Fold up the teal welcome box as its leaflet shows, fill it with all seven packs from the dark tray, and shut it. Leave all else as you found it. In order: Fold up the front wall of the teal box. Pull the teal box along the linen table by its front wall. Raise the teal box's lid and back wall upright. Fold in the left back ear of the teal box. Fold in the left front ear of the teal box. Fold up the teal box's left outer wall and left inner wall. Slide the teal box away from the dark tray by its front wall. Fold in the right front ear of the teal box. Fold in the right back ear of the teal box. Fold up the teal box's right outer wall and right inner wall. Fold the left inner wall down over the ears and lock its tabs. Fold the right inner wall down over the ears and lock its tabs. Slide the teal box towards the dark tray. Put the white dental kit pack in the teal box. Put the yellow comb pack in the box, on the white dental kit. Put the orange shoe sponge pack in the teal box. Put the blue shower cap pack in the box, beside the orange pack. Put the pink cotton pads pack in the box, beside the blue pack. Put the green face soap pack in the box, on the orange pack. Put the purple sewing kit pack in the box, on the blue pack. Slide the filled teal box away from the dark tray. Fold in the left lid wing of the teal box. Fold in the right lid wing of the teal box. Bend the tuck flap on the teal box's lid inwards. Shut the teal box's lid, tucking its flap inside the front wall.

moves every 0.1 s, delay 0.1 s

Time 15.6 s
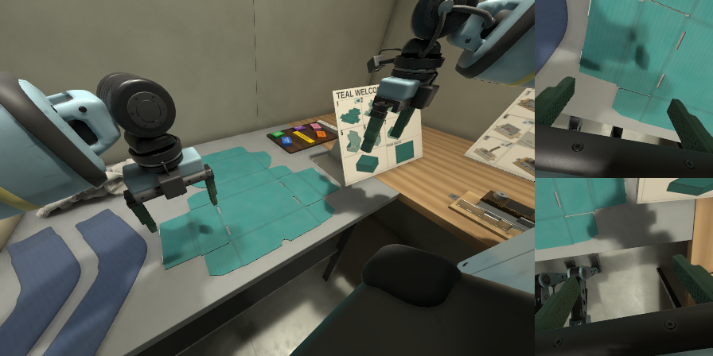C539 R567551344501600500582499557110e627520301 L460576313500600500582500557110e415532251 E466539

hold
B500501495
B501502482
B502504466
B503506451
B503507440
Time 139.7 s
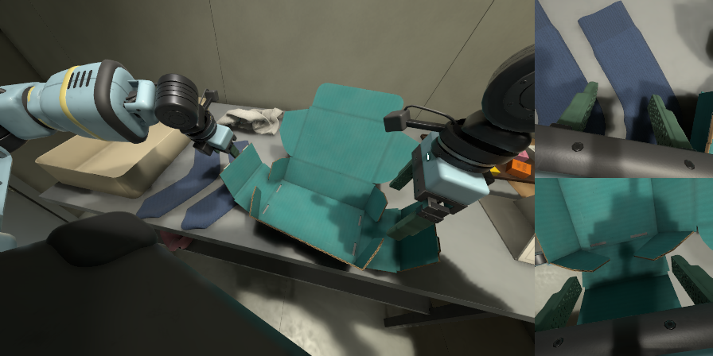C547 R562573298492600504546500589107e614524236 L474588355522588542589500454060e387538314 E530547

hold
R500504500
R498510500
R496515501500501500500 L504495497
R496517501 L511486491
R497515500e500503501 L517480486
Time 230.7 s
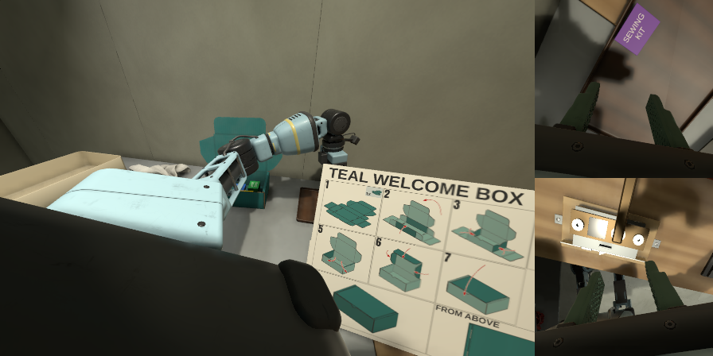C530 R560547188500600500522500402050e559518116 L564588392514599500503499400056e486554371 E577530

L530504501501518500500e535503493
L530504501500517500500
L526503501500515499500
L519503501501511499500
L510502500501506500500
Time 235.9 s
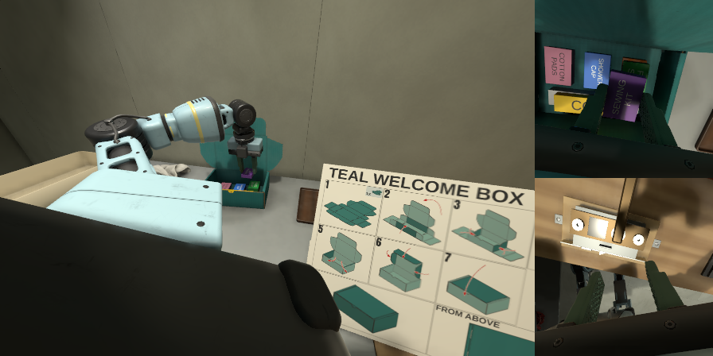C530 R560547188500600500522500402050e559518116 L482582403503599514598500481039e419536351 E577530

L485530505500496500500
L495532502
L500526500
L501517499500500500510
L501509499500500500509
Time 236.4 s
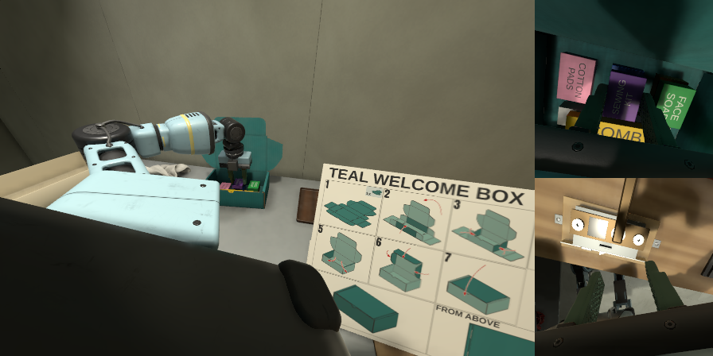C530 R560547188500600500522500402050e559518116 L474597405502599514599500489039e415538348 E577530

hold
hold
hold
hold
L500490500
L499478499
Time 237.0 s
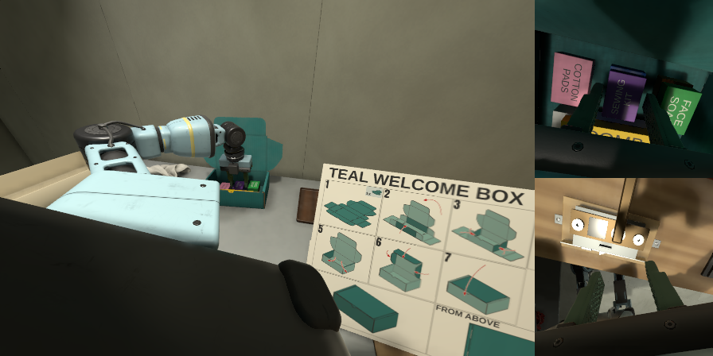C530 R560547188500600500522500402050e559518116 L474597405502599514599500489048e415537348 E577530

L497468493501500500500e495496494
L494463488502500500500
L484468490508500499500
L475477494513500498485
L474486498513500498500
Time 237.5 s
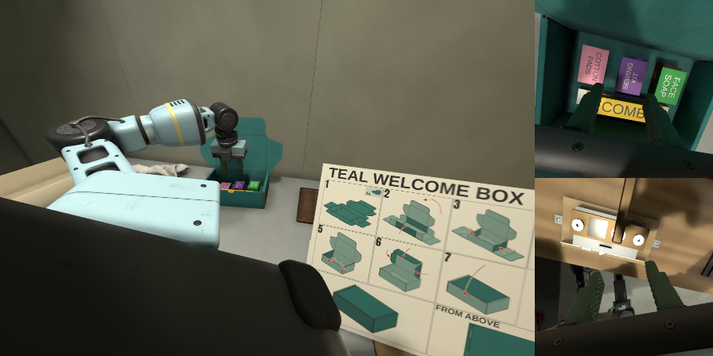C530 R560547188500600500522500402050e559518116 L468581401503597525599500489038e408534339 E577530

L480492500510500499500
L490497500505500500500
hold
L500500500500500500500
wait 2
L501500500
L503500500 B499501501
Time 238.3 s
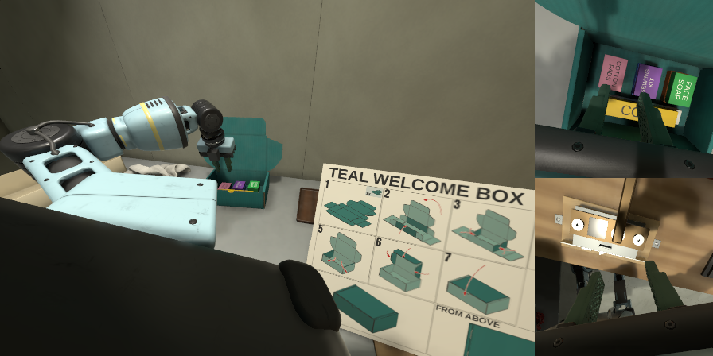C530 R560546188500600500522500402050e559518116 L463578401504594534599500488033e403535332 E577530

L505500499e501504503 B499501502
L505501499500501500500 B498502503
L507500498 B498502504
L509500498500501500500 B497503505
L511500497500501500500 B497503505
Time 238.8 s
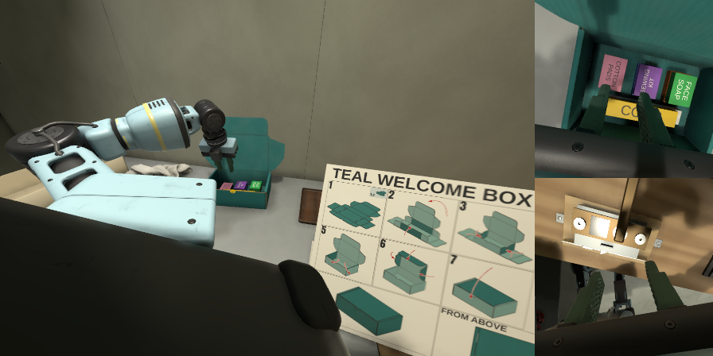C530 R560546188500600500522500402050e559518116 L465578400504594534599500488033e404535334 E577530

L512500497500501500500 B496504506
L514500497500501500500 B496505507
L515500496500502500500 B495505508
L517501496500502500500 B495505508
L518500495500502500500 B495506509
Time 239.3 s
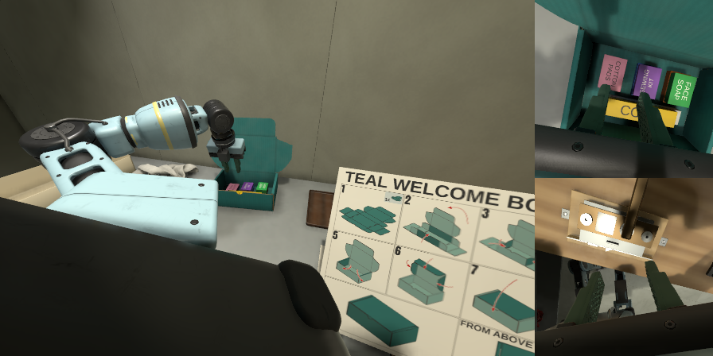C530 R560546188500600500522500402050e559518116 L473578398505594534599500485033e406534338 E577530

L520500494500502500500 B494506510
L521500494500502500500 B493506511
L521500493500502500500e510503513 B493507512
L523500492500503499500 B493508512
L525500493500503499500 B493508513
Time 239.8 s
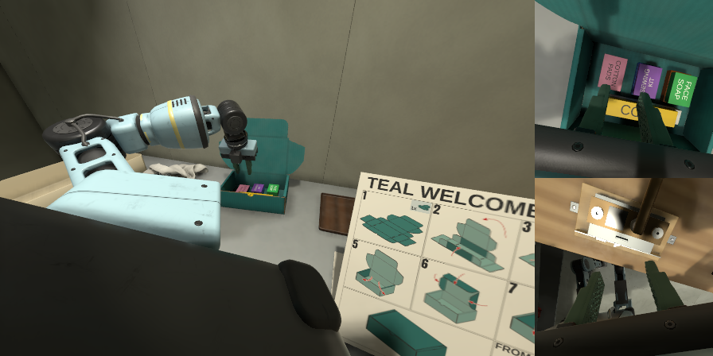C530 R560546188500600500522500402050e559518117 L484578395506594534598500481033e412535345 E577530

L526500492500503500500 B492508513
L527500490500503500500 B491509514
L527500489500503500500 B491509515
L528501490500503500500 B491509516
L530500489500503500500 B491510516
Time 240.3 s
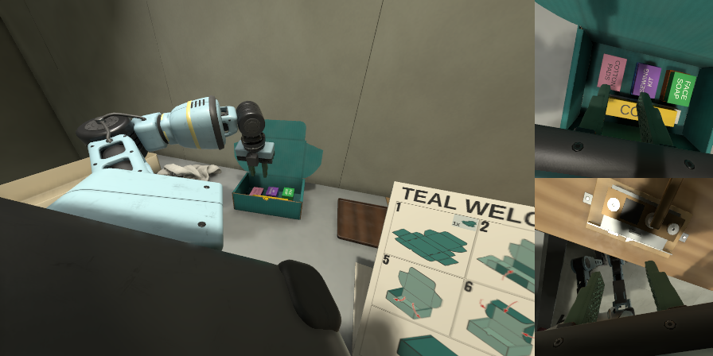C530 R560546188500600500522500402050e559518117 L499578390508594533597500476033e420534353 E577530

L531500487500503500500 B490510516
L531500487500503500500e526508519 B490510517
L532500486500504500500 B490511517
L533500486500504500500 B489511517
L533501485500504500500 B489511518
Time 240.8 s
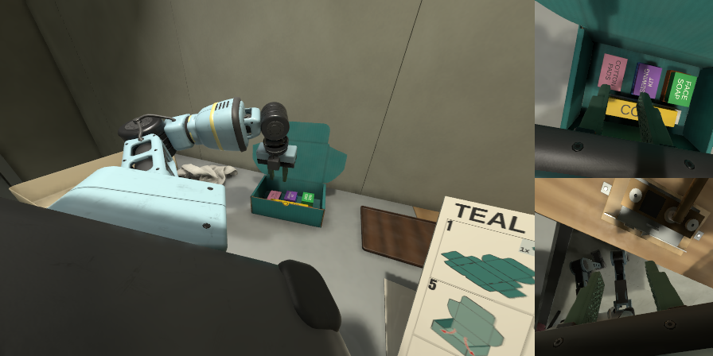C530 R560547188500600500522500402050e559518117 L516578383510594533595500469033e434538363 E577530

L533500484500504499500 B489512519
L534500483500504500500 B489512519
L535501482500503500500 B488512519
L535500482500503500500 B488512520
L534499480500504500500 B488512520
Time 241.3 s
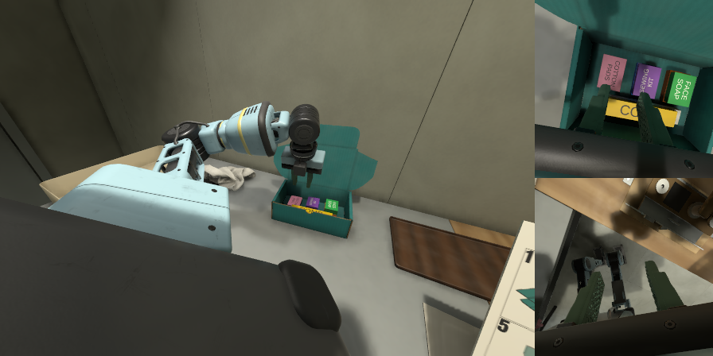C530 R560547188500600500522500402050e559518117 L534579374512594532593500463033e454545371 E577530

L534500480500504500500 B488512520
L535501480500504500500 B488512520
L535500478500504499500 B488512520
L534500478500504499500 B488513520
L534500477500505500500 B488513521
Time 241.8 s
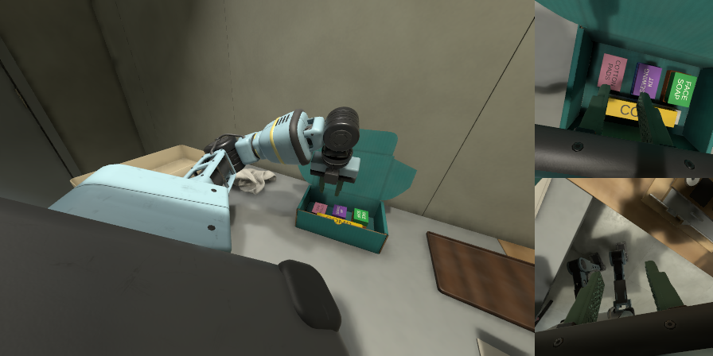C530 R560547188500600500522500402050e559518116 L551579364515594531590500457033e476553372 E577530

L535500477500505500500 B487513521
L534500476500504500500 B487512521
L533500475500504500500 B488512520
L532500475500504500500e536502488 B488513520
L533500475500504500500e536498486 B488513520
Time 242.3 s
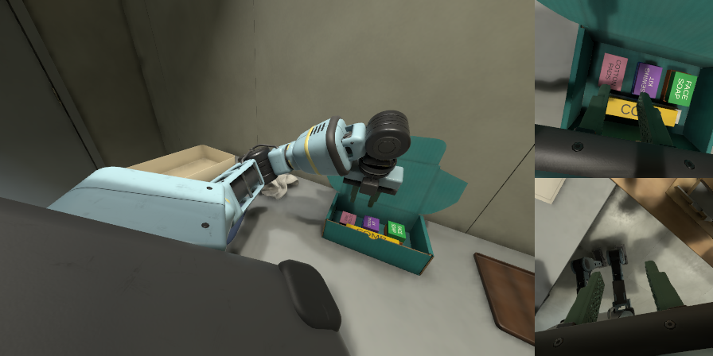C530 R560547188500600500522500402050e559518116 L570578351517594529586500450033e499559367 E577530

L531500475500504500500 B488512520
L530500474500504499500 B488512520
L530500473500504499500 B488512520
L529500474500504500500 B488512520
L529500474500504500500 B488512519
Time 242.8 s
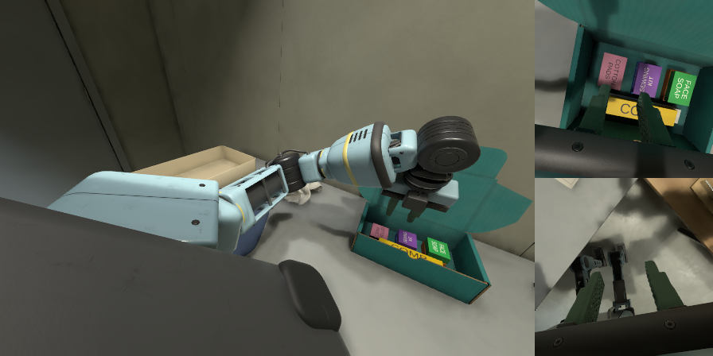C530 R560546188500600500522500402050e559518117 L588578335519594528582500443033e519559357 E577530

L528500474500504499500 B489512519
L527500474500504499500 B489512519
L526500475500504500500 B489511518
L525500474500504500500 B489511518
L524499474500504500500e520493479 B489511517
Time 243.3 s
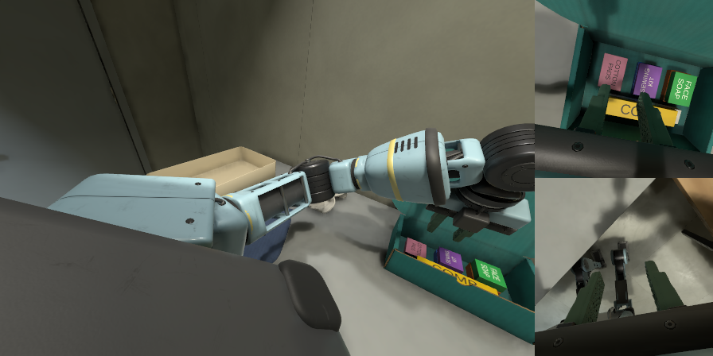C530 R560546188500600500522500402050e559518117 L603579321521594526578500437033e533558345 E577530

L523499475500504500500 B490510517
L522500476500503499500 B490510516
L521500475500503499500 B491510516
L520501476500503500500 B491510516
L519500477500503500500 B491509515
